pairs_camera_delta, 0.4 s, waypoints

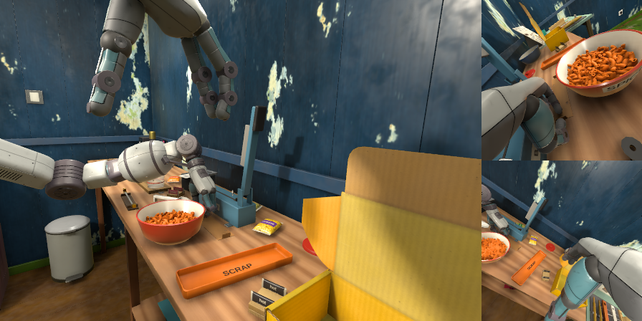R -92 -70 296, -2 98 18, 81 -9 58, 119, tips 21 -14 152, 30 130 154, 6 130 155. L -133 189 833, -2 98 17, -67 -14 73, 4, tips 24 -41 133, 27 -76 135, 9 -54 92. Base. Camera 345, 2 -98 -18

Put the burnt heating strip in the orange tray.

R: thumb thumb_x=+0 thumb_y=+0 thumb_z=+0 | L: position x=+1 y=-19 z=-4 grip=-1 thumb thumb_x=+0 thumb_y=+0 thumb_z=+0 index index_x=-1 index_y=+0 index_z=+0 middle middle_x=+0 middle_y=+0 middle_z=+0 | base forward=+0 left=+0 turn_left=+0.0
